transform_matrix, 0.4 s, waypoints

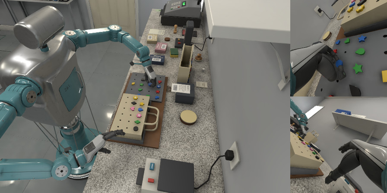R 490 -316 154, 58 52 -63, 45 45 77, 96, tips 15 -12 123, 21 106 124, 4 106 125. L 571 202 34, 0 0 -100, -73 69 0, 11, tips 17 -27 106, 18 -63 108, 7 -44 71. Base. Camera 688 -697 859, -12 69 -72, 99 17 0
right matrix: -0.682 0.449 0.577 0.490 0.731 0.447 0.515 -0.316 -0.026 0.774 -0.633 0.154; gripper: 0.096; thumb: 0.015 -0.012 0.123; index: 0.021 0.106 0.124; middle: 0.004 0.106 0.125
left matrix: -0.688 -0.726 -0.005 0.571 -0.726 0.688 0.001 0.202 0.003 0.004 -1.000 0.034; gripper: 0.011; thumb: 0.017 -0.027 0.106; index: 0.018 -0.063 0.108; middle: 0.007 -0.044 0.071
base: 0.000 0.000 0.000

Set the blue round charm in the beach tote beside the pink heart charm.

left matrix: -0.682 -0.731 0.003 0.561 -0.731 0.682 0.007 0.148 -0.007 0.003 -1.000 0.095; gripper: 0.008; thumb: 0.017 -0.030 0.105; index: 0.018 -0.060 0.107; middle: 0.007 -0.044 0.067
